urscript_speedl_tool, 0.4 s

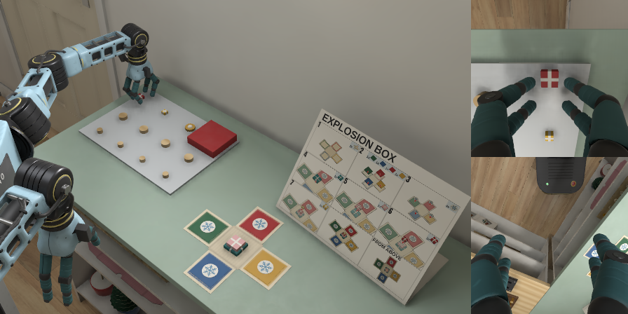R -299 827 591, 0 100 0, 19 0 98, 112, tips 19 -66 131, 19 66 131, -19 66 131, -19 -66 131. L -311 1087 1471, -1 100 0, 66 0 75, 37, tips 18 27 131, 19 -26 131, -19 -27 131, -19 26 131. Base. Camera 1121, 0 68 73, 100 0 0

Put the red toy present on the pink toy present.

speedl(in_tool([0.000, 0.000, 0.000, 0.00, 0.00, 0.00]), a=5) # right
rq_move(0) # right
set_thumb([0.000, 0.000, 0.000]) # right
set_index([0.000, 0.000, 0.000]) # right
set_middle([0.000, 0.000, 0.000]) # right
set_ring([0.000, 0.000, 0.000]) # right
speedl(in_tool([0.000, 0.000, 0.015, 0.00, 0.00, 0.00]), a=5) # left
rq_move(171) # left
set_thumb([0.000, 0.000, 0.000]) # left
set_index([0.000, 0.000, 0.000]) # left
set_middle([0.000, 0.000, 0.000]) # left
set_ring([0.000, 0.000, 0.000]) # left
set_base([0.000, 0.000, 0.000])
